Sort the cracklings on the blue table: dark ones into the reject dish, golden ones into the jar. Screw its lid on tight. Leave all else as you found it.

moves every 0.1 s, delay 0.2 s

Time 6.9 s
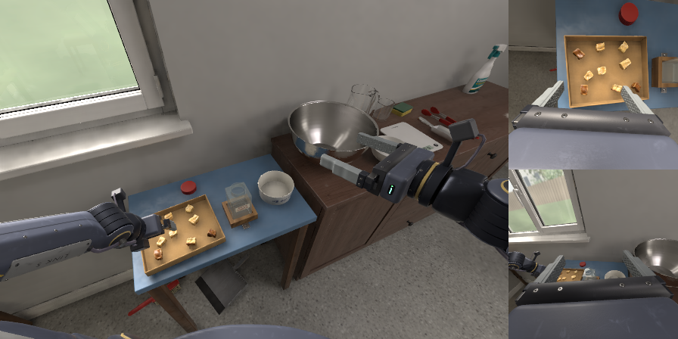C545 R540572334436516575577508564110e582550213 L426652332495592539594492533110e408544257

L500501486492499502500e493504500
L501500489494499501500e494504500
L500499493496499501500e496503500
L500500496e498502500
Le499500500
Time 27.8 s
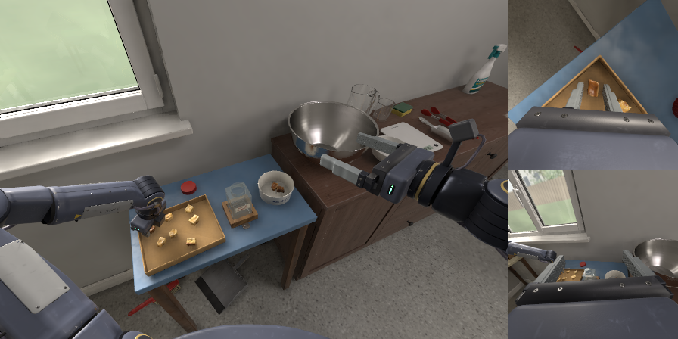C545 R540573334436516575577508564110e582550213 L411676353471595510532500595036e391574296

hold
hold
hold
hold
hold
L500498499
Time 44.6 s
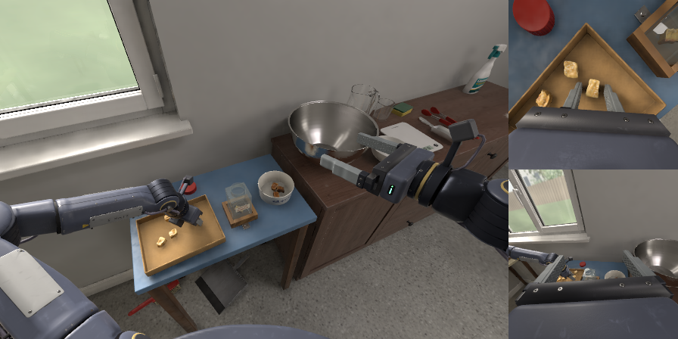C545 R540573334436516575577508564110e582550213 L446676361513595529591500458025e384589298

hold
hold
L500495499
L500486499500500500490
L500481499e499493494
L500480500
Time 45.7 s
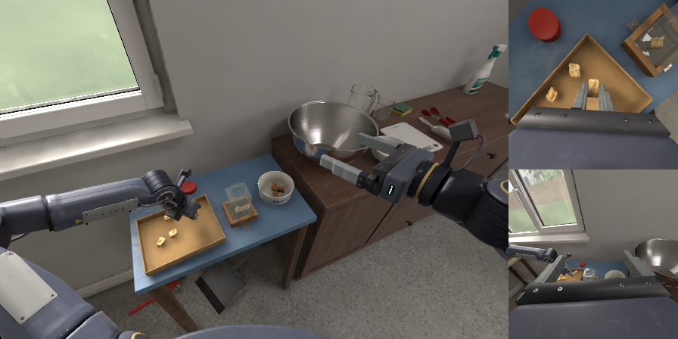C545 R540573334436516575577508564110e582550213 L446668361513595528591500458019e384585295

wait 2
L504486500500499500500
L510472502500498500500
L519464504501497500500
L528463506501497500500
L535463508501497500500
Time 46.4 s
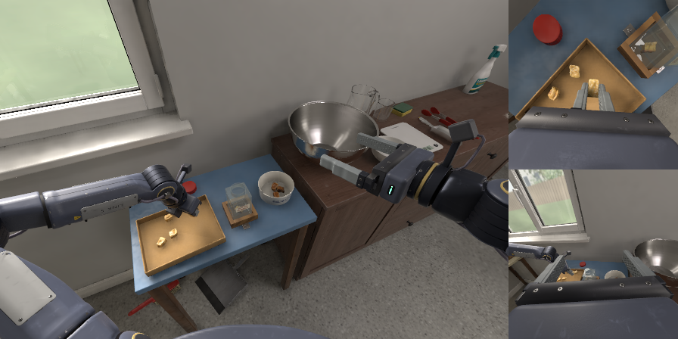C545 R540573334436516575577508564110e582550213 L449660362512595529592500460019e387579295

L539466510501496499500e523491519
L539471510501496499500e525495521
L540476510501497500500e528495523
L539482509501497500500e529496523
L536489508501497500500e527499521
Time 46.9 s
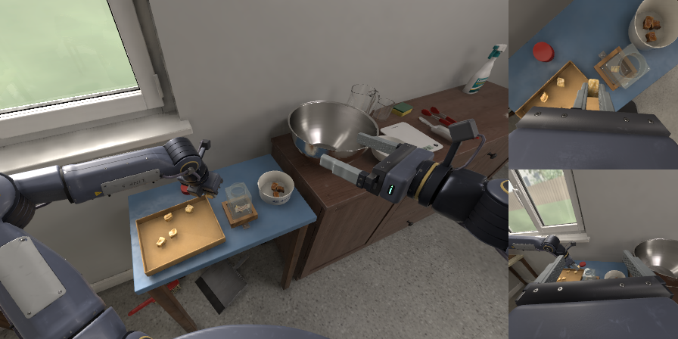C545 R540572334436516575577508564110e582550213 L469642366511594531594500466019e400573306

L528499506
L521506505
L512509503
L505509500500499499511
L501505499
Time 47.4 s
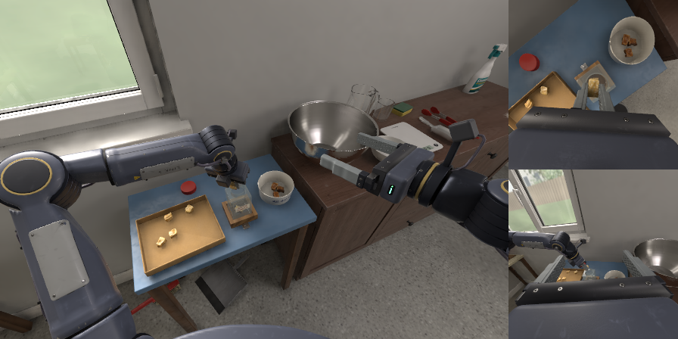C545 R540573334436516575577508564110e582550213 L484641370510594532595500469019e411575314

hold
hold
hold
hold
hold
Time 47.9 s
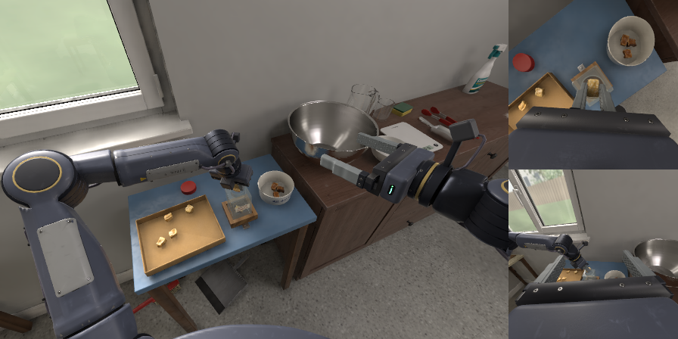C545 R540573334436516575577508564110e582550213 L485643371510594532595499470030e411576315

hold
hold
L498498498
L490492494
L480487489
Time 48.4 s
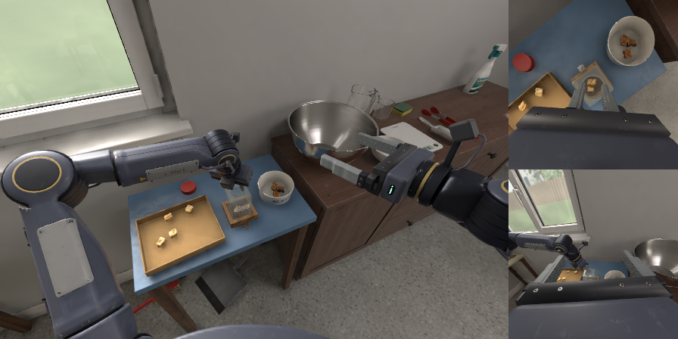C545 R540573334436516575577508564110e582550213 L485643371510594532595500470030e411575315

L469493482
L461503478499501501507e470494471
L456510476e468497468
L456514476
L457517476498501500500
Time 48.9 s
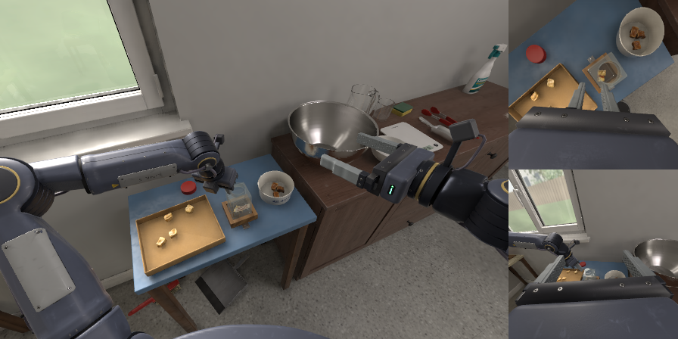C545 R540573334436516575577508564110e582550213 L470641363510594532595500469030e397571301

L458518477
L458520477
L459520477499500501500e481502467
L459522477498500501500e482505468
L461522479e485505470
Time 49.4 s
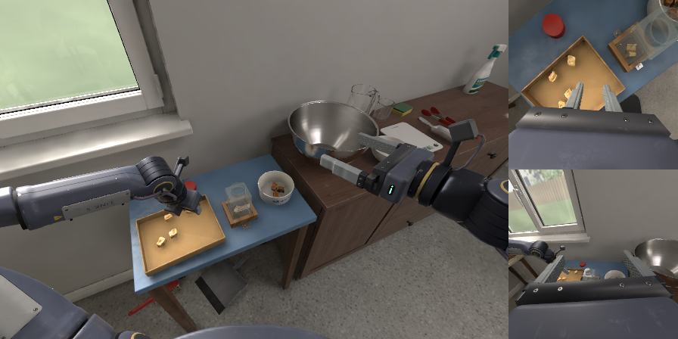C545 R540573334436516575577508564110e582550213 L446651350510595530595500469037e385570281

L465521481e488506473
L470520483499501500500
L476518488
L481515491499500501500
L488512494
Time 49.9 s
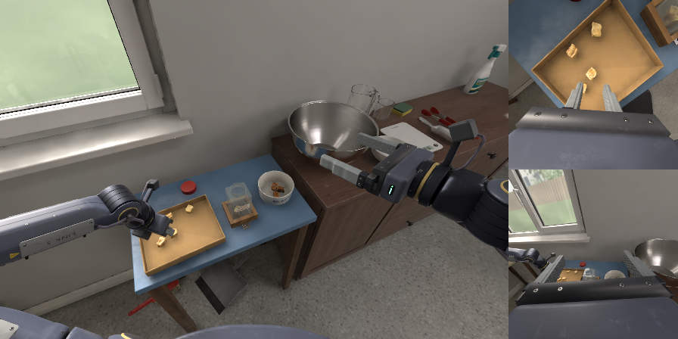C545 R540573334436516575577508564110e582550213 L427663340510596527595499468037e378574268

L493509497
L498505499
hold
hold
hold
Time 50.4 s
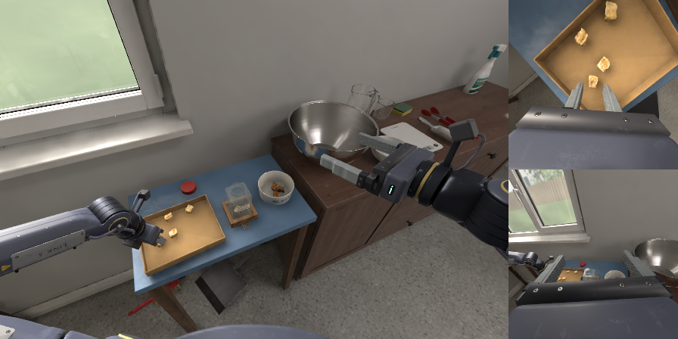C545 R540572334436516575577508564110e582550213 L423668339509596527595500468037e377576267

L500499499
L500500500
L501507502500501500500
L502514503500502500500
L502515504500503500500
L502513503
L501509502
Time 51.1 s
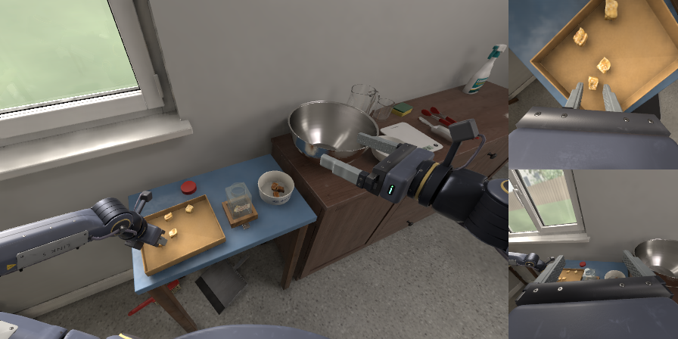C545 R540573334436516575577508564110e582550213 L423673340510596527594500465037e375579270

L501506501
L501503500
hold
hold
L500499500500500500475
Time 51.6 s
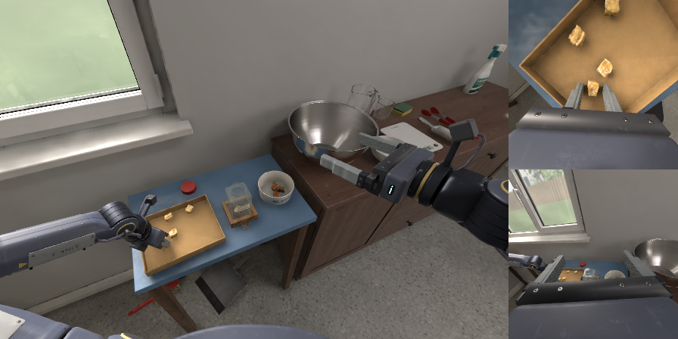C545 R540573334436516575577508564110e582550213 L423676341510596526594500465037e375582272

hold
hold
hold
hold
hold
hold
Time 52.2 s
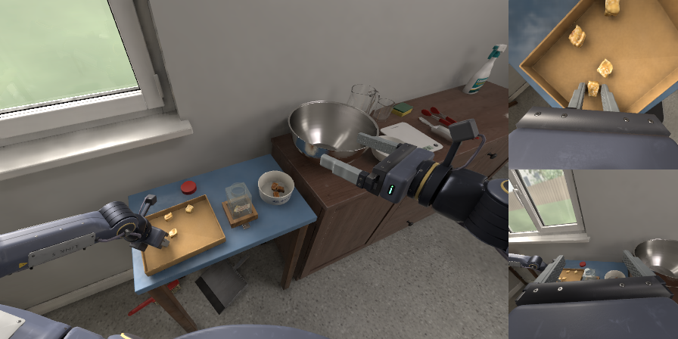C545 R540573334436516575577508564110e582550213 L423676341510596526594500465018e375582272

hold
L500498499501500500493
L500491499501500500504e500497494
L500483499
L501480499
L501482500
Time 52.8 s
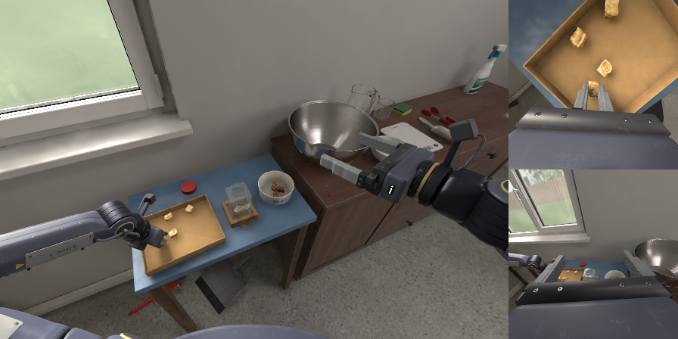C545 R540572334436516575577508564110e582550213 L423671341510596527594500465017e375580270

L501489500
hold
L500499499
hold
hold
hold
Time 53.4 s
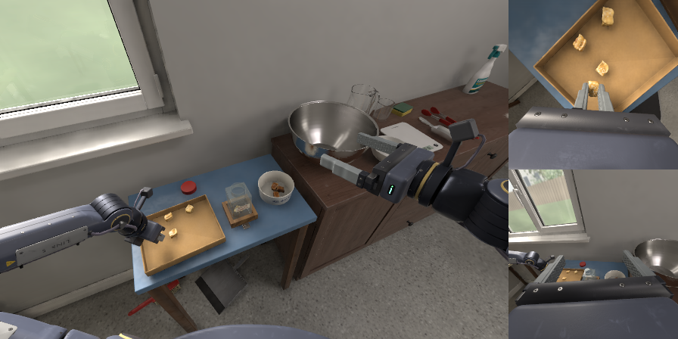C545 R540572334436516575577508564110e582550213 L423668341510596527594500465017e376576268

hold
hold
L500500500
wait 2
L501499500
hold
L502498500
L509490504
L518480508500499500500
L528475513500498500500
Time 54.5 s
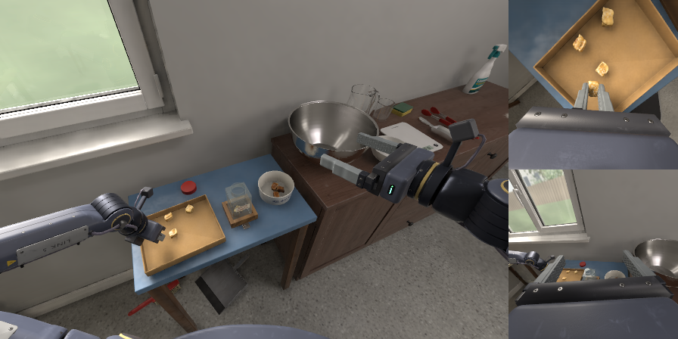C545 R540572334436516575577508564110e582550213 L424667341510596527594500465017e377576269

L535475516501497500500e513493525
L540475519501497499500
L541475520502497499500
L541477519502497500500
L541478519501497500500
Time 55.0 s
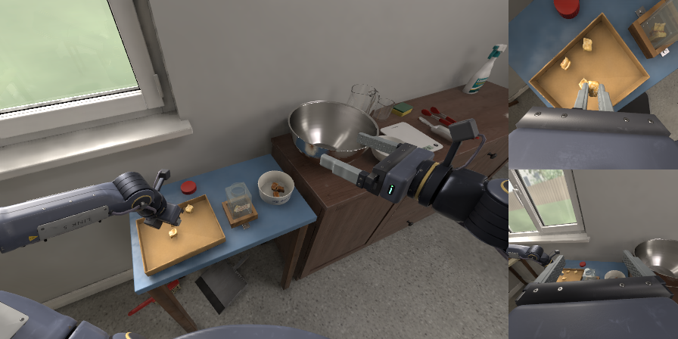C545 R540572334436516575577508564110e582550213 L442654350510595528595500469017e385571283

L541480520501497499500
L543481521502497499500e524502535
L542483520502497500500e526504534
L542485519502497500500
L539488518
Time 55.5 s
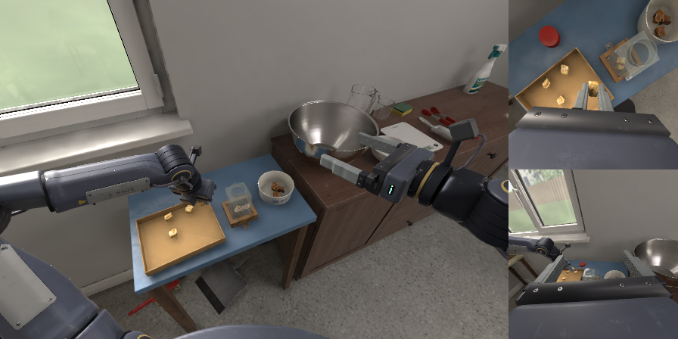C545 R540573334436516575577508563110e582550213 L464643361508595531597500475017e398571301

L534493516501498499500
L527500513
L520505509
L513507505
L505507501500500500511
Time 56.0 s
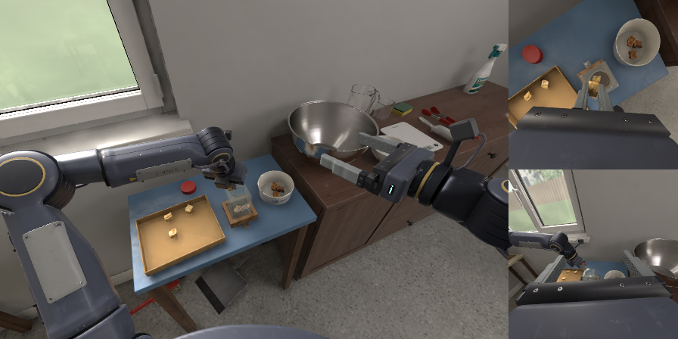C545 R540572334436516575577508564110e582550213 L483640370508594533598500478017e411573313

L501505500
hold
L500499499
hold
hold
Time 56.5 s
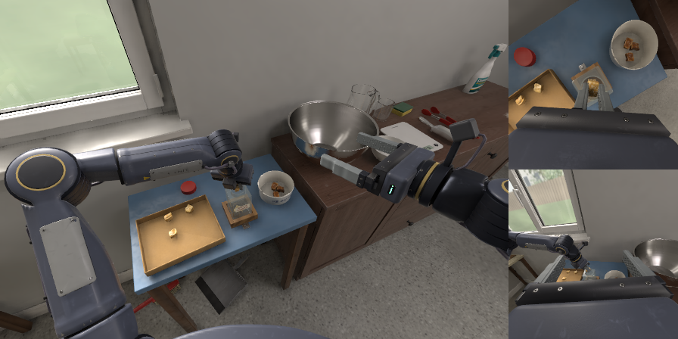C545 R540572334436516575577508564110e582550213 L485643371508594533598500478023e413574315

hold
hold
L498498498
L491492495500498500500
L482488491500494500500
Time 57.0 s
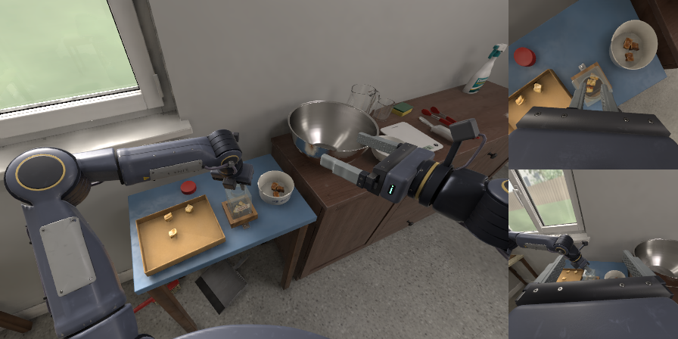C545 R540572334436516575577508564110e582550213 L485643371508594533598500478028e413574315

L472494486500489500500e484489482
L466504482499484500515e482490480
L464511481499482500500e484491479
L464515482499482500500
L463517482499482500500
